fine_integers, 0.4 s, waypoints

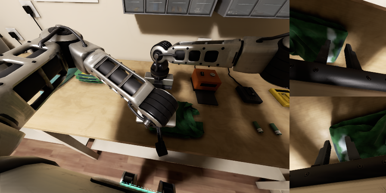R 429 27 62, -12 -1 -99, 6 -100 0, 34. L 308 18 62, 34 3 -94, -8 100 0, 34. Base. Head 12 49. Camera 116 16 427, 64 14 -76, 21 -98 0
42897,2746,6162,31293,1015,-1914,3437,30778,1837,6182,-1099,27919,175,3421,0,0,0,2089,8557

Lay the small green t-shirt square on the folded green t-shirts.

42895,2393,3085,31290,1104,-1924,3437,30949,1355,3069,-989,27916,154,3421,1,0,-2,2095,8571
